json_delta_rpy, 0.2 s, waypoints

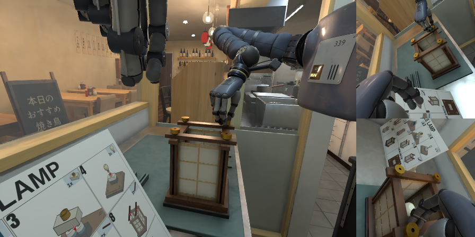R 359 -45 236, 0 0 -100, 75 66 0, 15, tips 12 30 124, 24 61 125, 7 60 125, -10 43 56, -22 42 51. L 521 370 384, 0 0 -100, 0 100 0, 20, tips 15 -29 124, 24 -65 125, 6 -64 125, -10 -40 66, -21 -39 60. Base. Camera 482 520 380, 4 -97 -24, -100 -5 2

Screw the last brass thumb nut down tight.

{"right": {"position": {"x": 0.0, "y": -0.2, "z": 0.0}, "rotation": {"roll": -0.2, "pitch": 0.0, "yaw": 0.2}, "grip": 0.01, "thumb": {"thumb_x": 3.1, "thumb_y": 7.0, "thumb_z": -1.0}, "index": {"index_x": -1.0, "index_y": -4.0, "index_z": -1.0}, "middle": {"middle_x": -1.0, "middle_y": -3.0, "middle_z": -1.0}, "ring": {"ring_x": -0.4, "ring_y": 0.3, "ring_z": -0.3}, "little": {"little_x": 0.7, "little_y": -1.0, "little_z": 1.4}}, "left": {"position": {"x": -0.1, "y": -0.4, "z": 0.1}, "rotation": {"roll": 0.0, "pitch": 0.6, "yaw": -0.3}, "thumb": {"thumb_x": 0.0, "thumb_y": 0.1, "thumb_z": 0.5}, "index": {"index_x": -0.3, "index_y": 0.1, "index_z": 0.5}, "middle": {"middle_x": 0.0, "middle_y": 0.1, "middle_z": 0.0}, "ring": {"ring_x": 0.0, "ring_y": 0.1, "ring_z": -0.7}, "little": {"little_x": 0.5, "little_y": -0.2, "little_z": -0.5}}, "base": {"forward": 0.7, "left": 0.1, "turn_left": 0.0}}
